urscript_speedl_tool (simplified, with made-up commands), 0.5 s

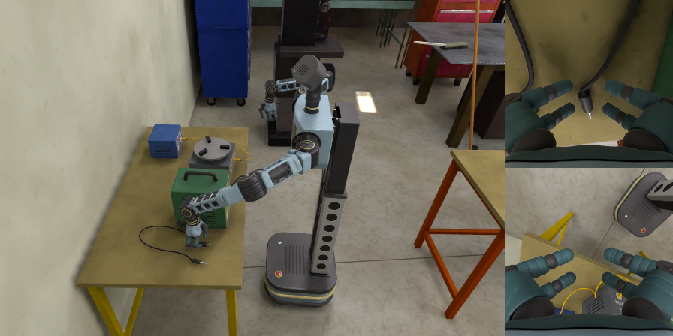R 98 1110 1830, -6 100 -3, 47 0 -88, 34, tips 19 -25 109, 19 25 110, -19 25 109, -19 -26 110. L -233 1256 1017, 9 100 -2, 28 0 96, 37, tips 19 27 111, 19 -27 111, -19 -27 111, -19 27 111. Base. Camera 1268, 0 63 78, 100 -1 0

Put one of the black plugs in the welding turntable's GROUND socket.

right: speedl(in_tool([0.001, 0.001, 0.000, 0.00, 0.00, 0.00]), a=5)
right: rq_move(178)
right: set_thumb([0.000, 0.000, 0.000])
right: set_index([0.000, 0.000, 0.000])
right: set_middle([0.000, 0.000, 0.000])
right: set_ring([0.000, 0.000, 0.000])
left: speedl(in_tool([0.000, 0.000, 0.012, 0.00, 0.00, 0.00]), a=5)
left: rq_move(170)
left: set_thumb([0.000, 0.000, 0.000])
left: set_index([0.000, 0.000, 0.000])
left: set_middle([0.000, 0.000, 0.000])
left: set_ring([0.000, 0.000, 0.000])
set_base([0.000, 0.000, 0.000])
